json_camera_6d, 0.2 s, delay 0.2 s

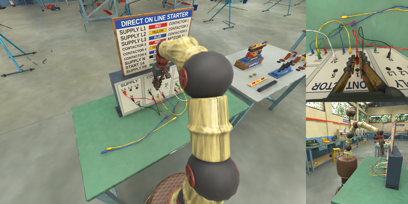R 31 -108 876, -9 56 82, -87 35 -34, 12. Base. Head -25 46. Camera 803, 0 -69 -72
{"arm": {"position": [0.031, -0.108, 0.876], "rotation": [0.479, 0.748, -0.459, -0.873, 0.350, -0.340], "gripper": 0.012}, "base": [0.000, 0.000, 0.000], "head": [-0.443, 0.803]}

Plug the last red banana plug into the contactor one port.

{"arm": {"position": [0.029, -0.110, 0.879], "rotation": [0.479, 0.749, -0.457, -0.873, 0.351, -0.340], "gripper": 0.006}, "base": [0.000, 0.000, 0.000], "head": [-0.442, 0.804]}
